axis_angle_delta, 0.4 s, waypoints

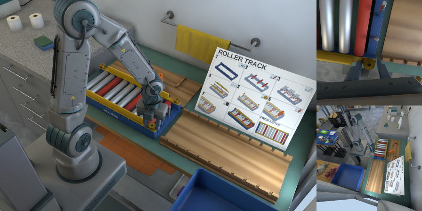R 349 -120 78, 1 0 -100, 26 -97 0, 40. Base. Camera -247 -539 912, 59 39 -70, 56 -83 1

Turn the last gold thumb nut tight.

position: 0.0 0.0 0.1; rotation: 0.00 0.00 1.00 43.0
base: 0.0 0.0 0.0
